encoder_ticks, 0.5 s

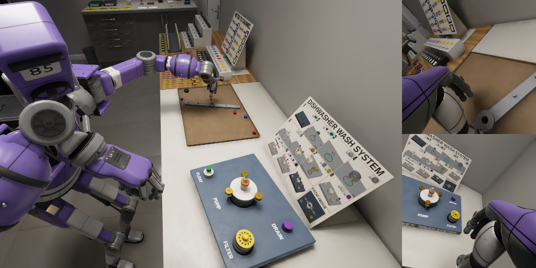R joints 152 69 -83 125 92 -94 56, 421 -239 332, 0 0 -100, 100 0 0, 39, tips 15 20 125, 24 74 126, 6 74 126, -10 40 66. L joints 118 67 -97 69 56 -80 88, 536 590 86, 0 -1 -100, -17 -99 1, 54, tips 15 -12 125, 24 -81 126, 6 -82 126, -10 -40 66. Torso joints 407. Base. Camera 583 -484 730, -8 74 -66, 99 10 -1
3779,2838,1103,3473,3091,977,2681,39,15,20,125,24,74,126,6,74,126,-10,40,66,3391,2814,940,2834,2681,1142,3046,54,15,-12,125,24,-81,126,6,-82,126,-10,-40,66,407,0,0,2048

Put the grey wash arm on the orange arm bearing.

3779,2839,1103,3473,3091,977,2681,40,15,20,125,24,74,126,6,74,126,-10,40,66,3327,2801,937,2818,2672,1197,3084,55,15,-11,124,24,-81,126,6,-82,126,-10,-41,65,407,0,0,2048
